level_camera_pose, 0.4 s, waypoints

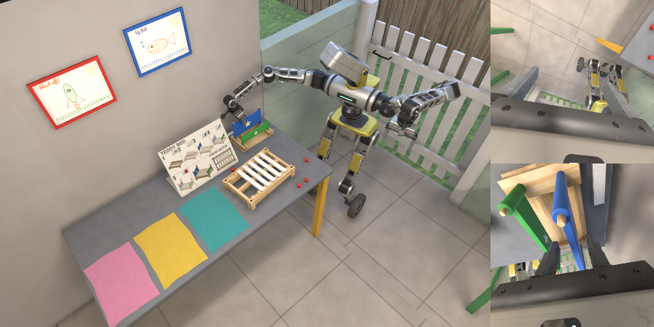R -131 1461 1658, 27 94 22, -62 0 78, 45. L 627 1198 1146, 0 100 0, -76 0 65, 110. Base. Camera 1606, -6 75 66, 100 7 0
R467865665527594522438500578045 L657799536500600500424500565110 B500500500

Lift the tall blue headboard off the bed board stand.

R467870664527594521438500578045 B501500500
